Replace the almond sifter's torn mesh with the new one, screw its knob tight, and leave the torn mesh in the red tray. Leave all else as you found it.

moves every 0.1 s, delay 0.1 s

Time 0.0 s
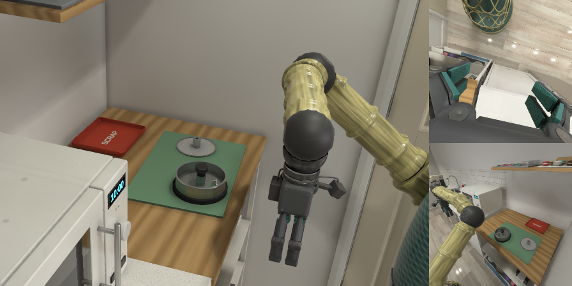C529 R548656447500600500474500403112e572615564

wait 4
Re499497501
hold
Re498496501
R500501500e498496501
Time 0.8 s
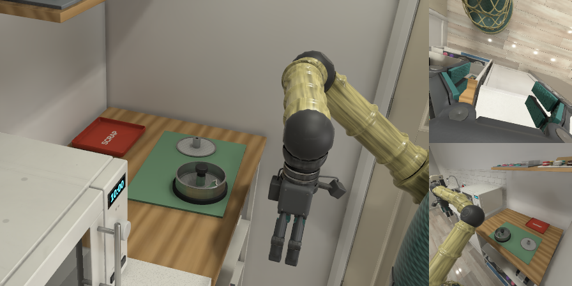C529 R548656447500600500474500403112e572614564

Re498494501
Re497494501
Re497493502
Re497493502
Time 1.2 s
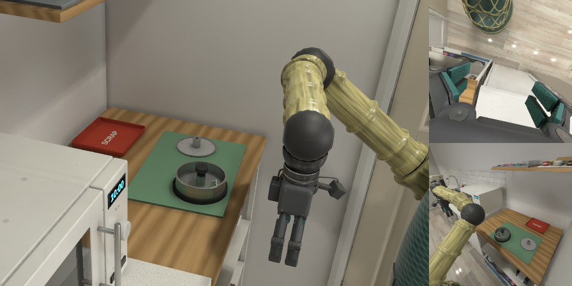C529 R548656447500600501474501403112e571611564

Re497493501
R500500500e497492501
Re497491502
Re496490502
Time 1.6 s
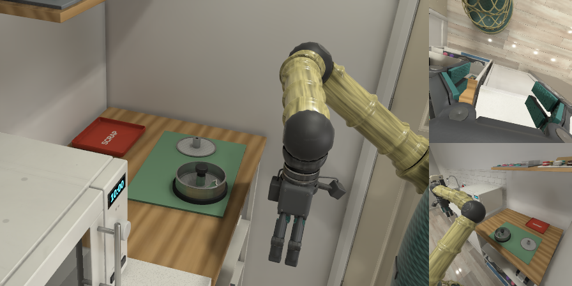C529 R548656447500600501474501403112e569608565

Re496490502
Re496490502
Re496489501
Re495488501
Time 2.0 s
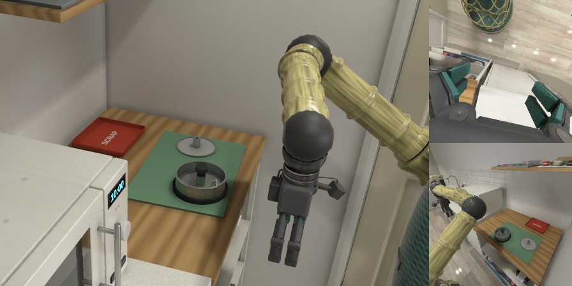C529 R548657447500600501474501403112e568604565

Re495489501
R500501500e495489501
Re495488501
Re495487501
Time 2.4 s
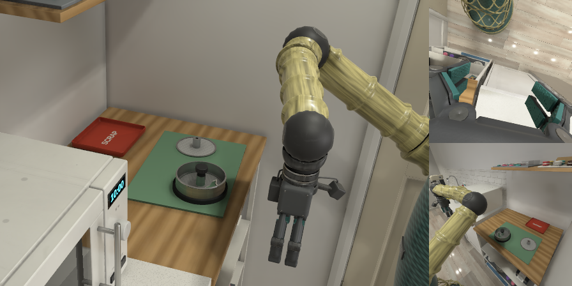C529 R548657447500600501474501403112e565598566

R500500500e495487500
Re495487500
Re495487500
R500500500e495487500
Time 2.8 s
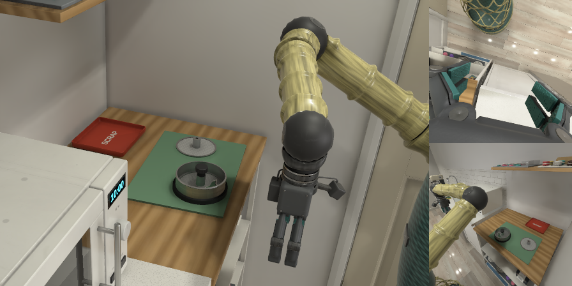C529 R548657447500600500474501403112e563593566

Re495488500
Re495488500
Re495488499
R500500499e496487499
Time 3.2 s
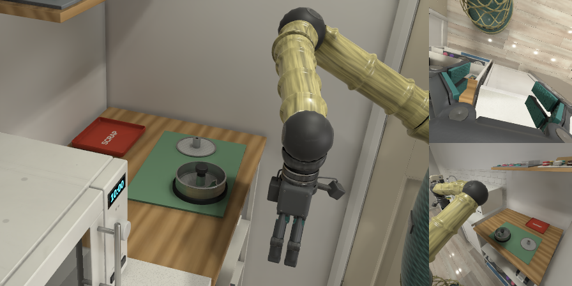C529 R548657447500600501474501403112e561587566

Re496488499
Re496489499
Re496490500
Re496490500
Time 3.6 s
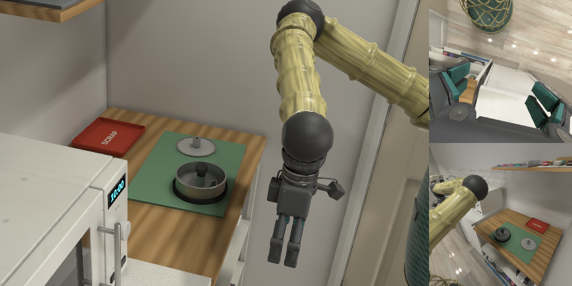C529 R548657447500600500475501403112e559582565

R500499500e496489499
Re496489499
Re496489499
Re496489499
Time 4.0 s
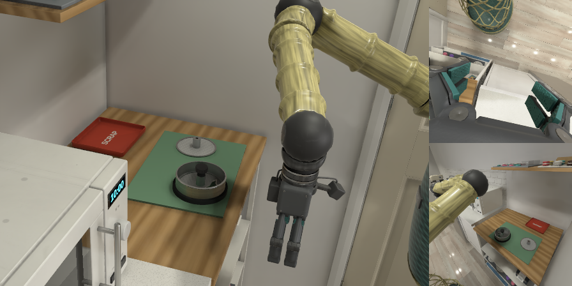C529 R548657447500600500475500403112e557577565

Re496489499
R499500500e496490499
Re496490498
Re496490498
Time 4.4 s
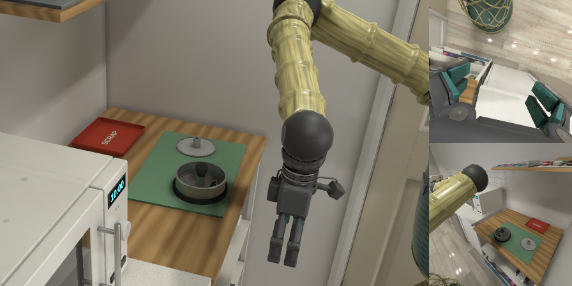C529 R548657447500600500475500403112e555572564

Re496489498
Re496489498
Re496489498
Re496490498
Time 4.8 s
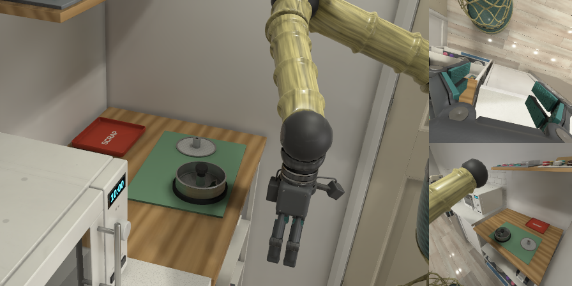C529 R548657447500600500475501403112e554568563

R500499500e497491498
Re498492498
Re498493499
Re498493499
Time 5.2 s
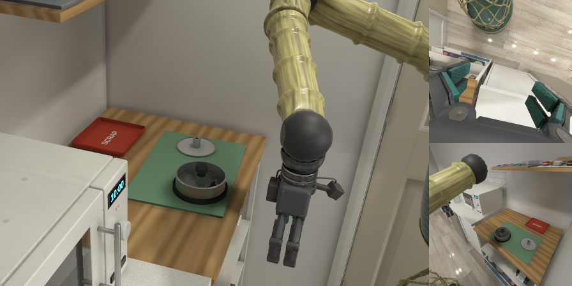C529 R548657447500600501475501403112e552564562

Re498494499
Re498495499
Re498495499
hold
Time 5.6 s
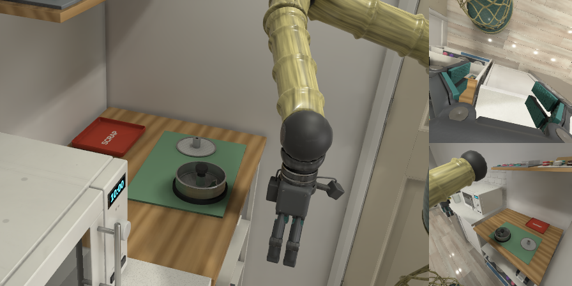C529 R548657447500600500475500403112e551561561

Re499496499
hold
R500498500e499496499
hold
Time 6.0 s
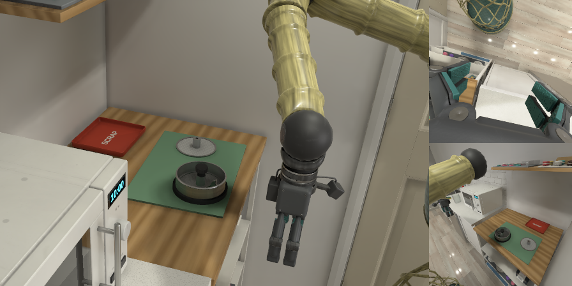C529 R548656447500600500475500403112e551560561

hold
hold
hold
hold
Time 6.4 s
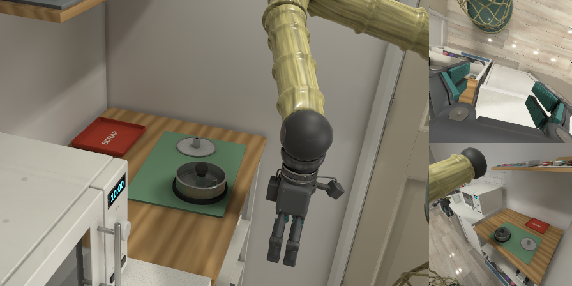C529 R548656447500600500475500403112e551559561

hold
B507500500
B519500500
B532500500
B542500500
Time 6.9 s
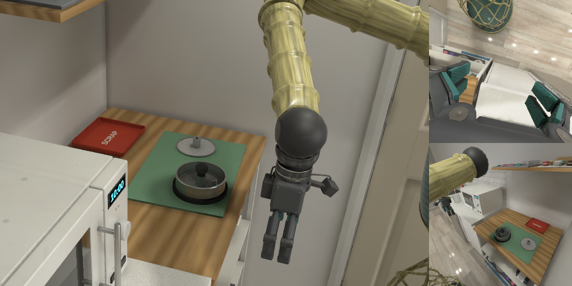C529 R543656448500600501475500403112e547559562

B547500500
B548500500
B545500500
B537500500
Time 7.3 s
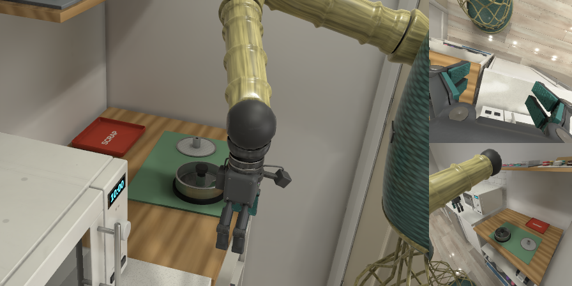C529 R523656454500600500475500403112e528559567

B525500500
B511500500
R504498498
hold
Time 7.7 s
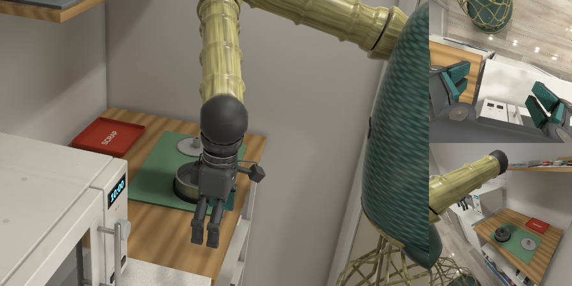C529 R514656456501600500475500403112e517559570

hold
hold
hold
hold
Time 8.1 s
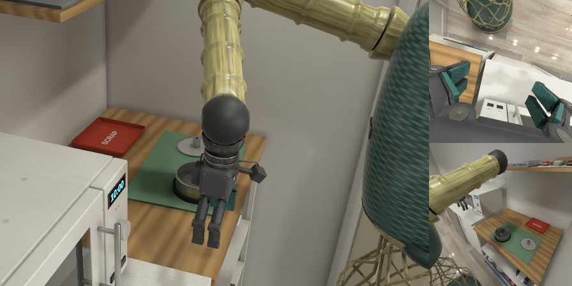C529 R514657456500600500475500403112e517559570

hold
hold
hold
R500500501
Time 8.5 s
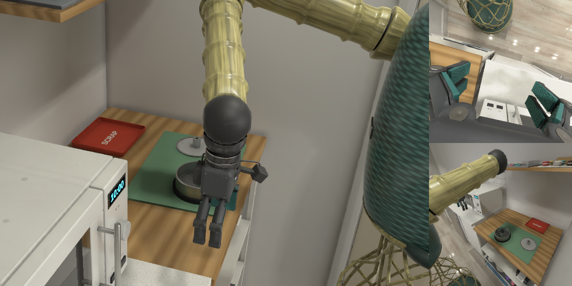C529 R514656456500600500475500403112e517559569

R499502505500503500500
R495506514501507500500e503494508
R491510525501512500500e506489512
R488512535502517501500e509485520
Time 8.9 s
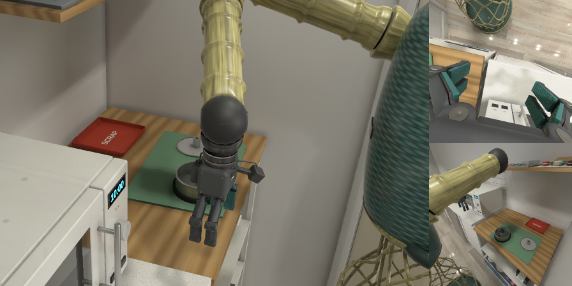C529 R512658460500600501467501405112e517558571

R487515544502521501500e511485523
R486516553502525500500e514482527
R486517562502529500500e517479531
R487517569502533501500e520477533
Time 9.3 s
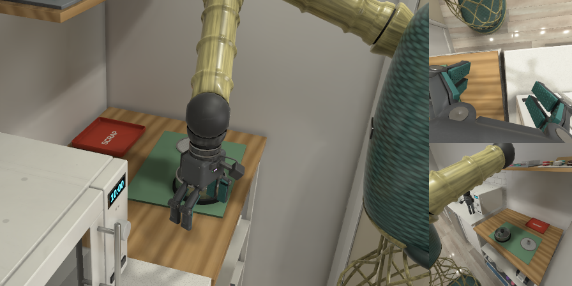C529 R505665481500600504437503423112e522552582

R489515574502535502500e523476534
R493513577501536502500e526477534
R497511577500537501500e529477535
R500510576500537501500e530478534
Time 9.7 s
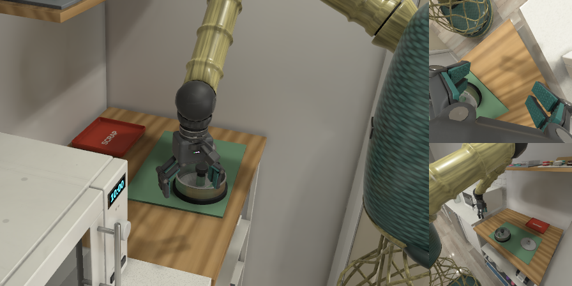C529 R500672514500600505405502468112e531541598

R504508573500536501500e530480532
R508506568500535501500e530482529
R510505561499532502500e529484526
R511504552499529502500e527487523
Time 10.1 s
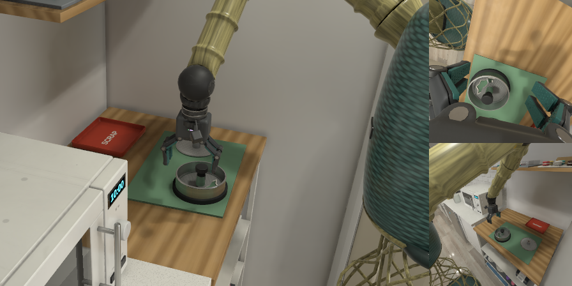C529 R501676546501600503403500523112e544533614

R511503543499525501500e523490519
R511503534499520500500e519492515
R508501525499515500500e514493510
R505501515500509500500e508496506
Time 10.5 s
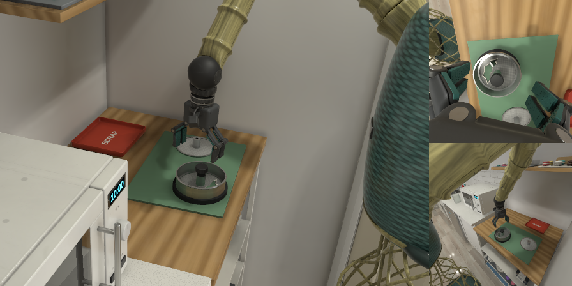C529 R505677564500600500417500556112e555528624

R502500507500504500500e503498501
Re501499499
R500500499
hold
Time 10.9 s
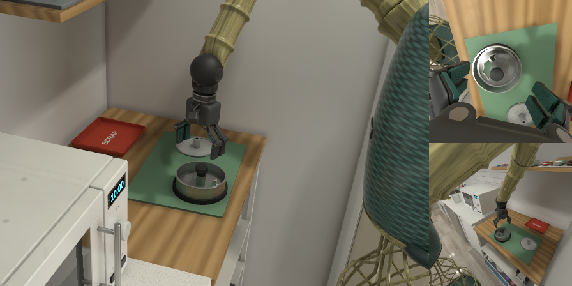C529 R505678567500600500420500561112e557527626

hold
R505509500500505500497
R508518501500511500465
R506523501500513500500
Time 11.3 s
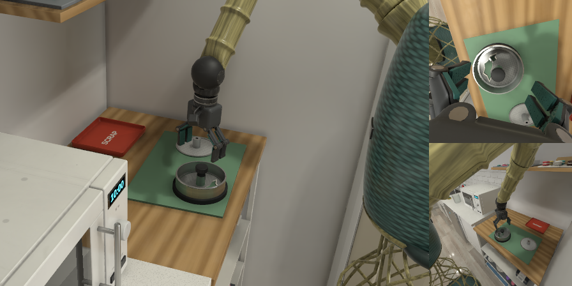C529 R507680568500600500424500565104e556528625

R503524500500513500460
R501524500500512500476
R500520499500510500500
R500510500500506500500
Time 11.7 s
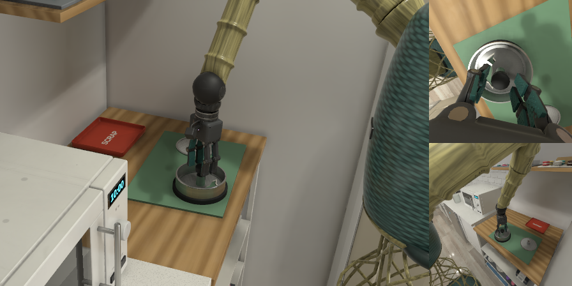C529 R508691568500600500438500578052e550532621

hold
hold
R500500499500500500460
R500500499500500500460
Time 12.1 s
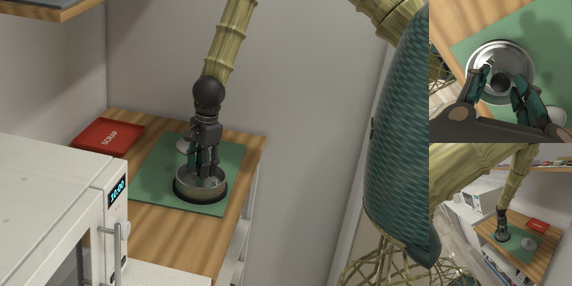C529 R508692568500600500440500580048e549533620

R500500500500500500460
hold
hold
hold
R500500500501477500500
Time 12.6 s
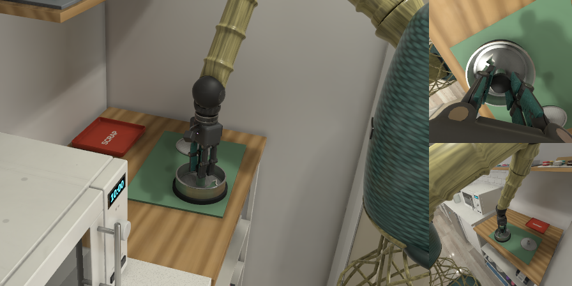C529 R508693568500600500440500580032e548534620

R500500500501455500500
R500500500500450501500e504507510
R500500500500450501500
R500500500501450501500
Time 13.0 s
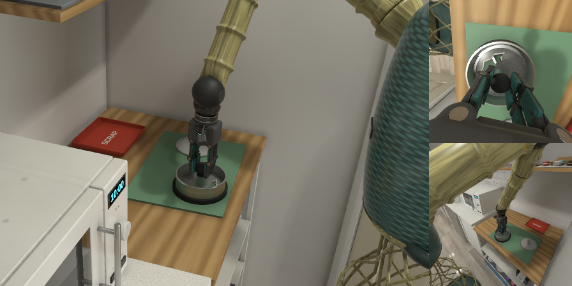C529 R508693568500600499405501530032e550536624

R500500500501451501500
R500500500501451501500
R500500500500451501500
R500500500500451501500
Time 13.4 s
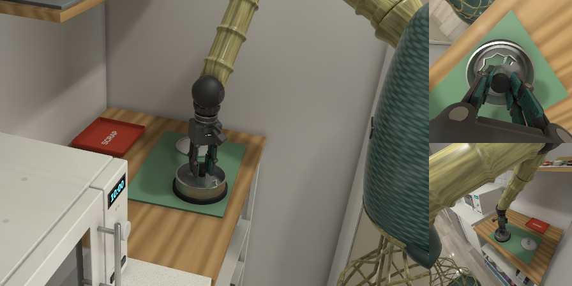C529 R508692568501600500410501456032e551540628

R500500500500450501500e502503504
R500501500500450501500
R500501500500451501500
R500501500500451501500
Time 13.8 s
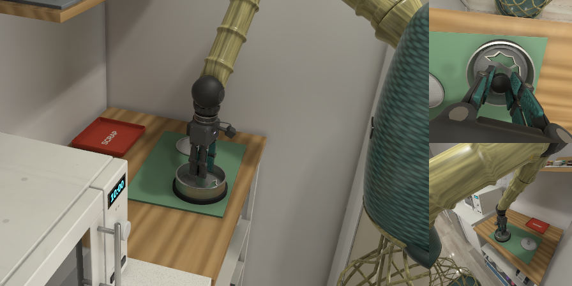C529 R508692568501600500466500406032e552542630

R500501501500451501500
R500501501500451501500
R500501501500466500500
R500501501500486500500
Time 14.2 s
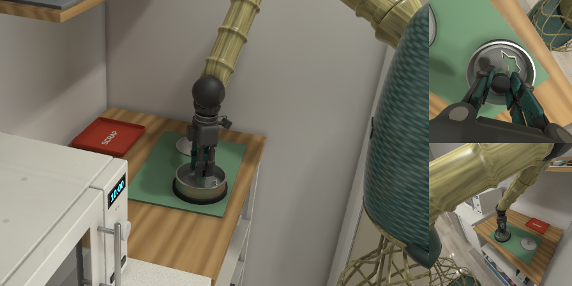C529 R508692568500600500537500407032e553544633

hold
hold
R500501501500501500529
R500501501500505500500
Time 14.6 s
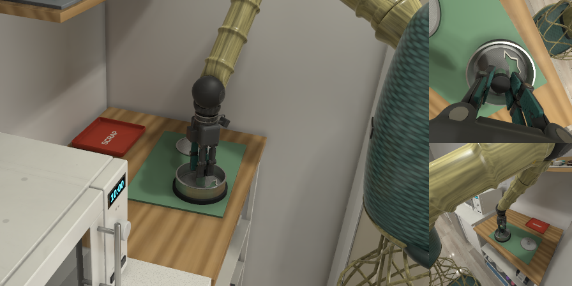C529 R508692568500600500543500409032e553544633

R500501501500523500500
R501500499500541500500
R501499499500548500500
R500499499500549500500
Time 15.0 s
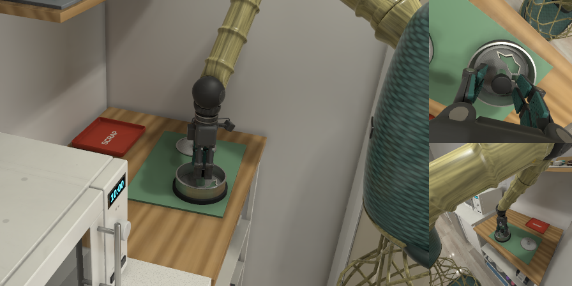C529 R508693568500600500501500400061e553543632

R499499499499549500500
R499500500499549500500e497494493
R500500500500549500500
R500499499500549500500
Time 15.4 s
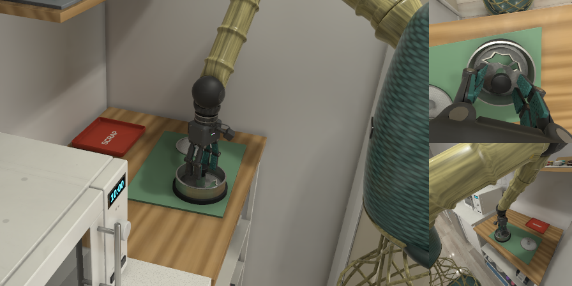C529 R508693568500600500432500427061e552541630

R501499499500549500500
R501500500500549500500
R500500500499549500500
R499500499499550500500
